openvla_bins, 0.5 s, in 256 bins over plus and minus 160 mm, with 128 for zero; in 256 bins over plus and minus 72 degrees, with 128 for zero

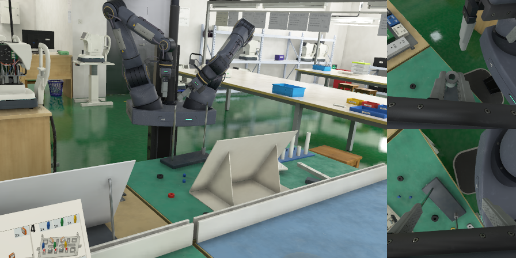R -142 -176 1771, -8 96 26, -13 -27 95, 110. L -58 -148 1683, -75 60 29, 16 -25 95, 19. Base. Camera 1389, 7 -96 -26

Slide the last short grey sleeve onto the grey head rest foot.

128 128 128 128 128 128 255 114 149 132 128 128 128 0 128 128 128
